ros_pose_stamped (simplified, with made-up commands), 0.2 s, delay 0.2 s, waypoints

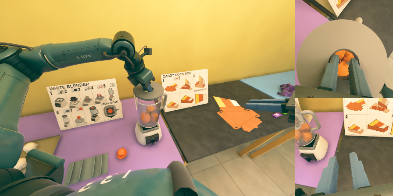R 436 -261 378, 53 61 -59, 76 -65 1, 21. L 466 114 353, 35 -25 -90, -58 -81 1, 18. Base. Head 15 40. Camera 111 22 608, 74 20 -64, 26 -97 0
right_pose: {position: {x: 0.4359, y: -0.2609, z: 0.3778}, orientation: {x: -0.810, y: -0.374, z: -0.412, w: 0.187}}
right_gripper: {position: 0.0207}
left_pose: {position: {x: 0.4660, y: 0.1137, z: 0.3531}, orientation: {x: 0.929, y: -0.297, z: 0.210, w: 0.070}}
left_gripper: {position: 0.0180}
base: {forward: 0.0000, left: 0.0000, turn_left: 0.000}
head: {pan: 0.262, tilt: 0.698}

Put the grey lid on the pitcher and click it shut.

right_pose: {position: {x: 0.4363, y: -0.2606, z: 0.3783}, orientation: {x: -0.809, y: -0.376, z: -0.410, w: 0.189}}
left_pose: {position: {x: 0.4660, y: 0.1137, z: 0.3531}, orientation: {x: 0.930, y: -0.294, z: 0.209, w: 0.070}}
left_gripper: {position: 0.0330}
base: {forward: 0.0001, left: 0.0000, turn_left: 0.000}
